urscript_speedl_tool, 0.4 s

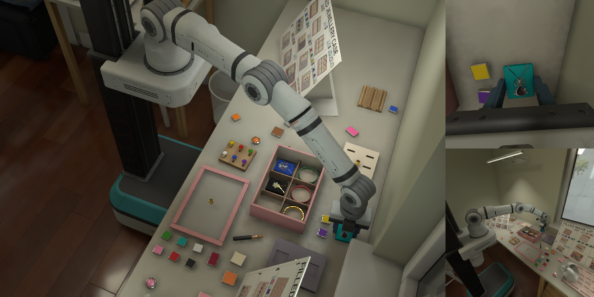R 359 1262 637, 5 100 -1, 96 -5 -29, 47. Base. Camera 1279, 0 80 60, 100 0 0

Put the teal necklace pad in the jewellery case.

speedl(in_tool([0.002, 0.002, -0.068, 0.00, 0.00, 0.01]), a=5)
rq_move(170)
set_base([0.000, 0.000, 0.000])
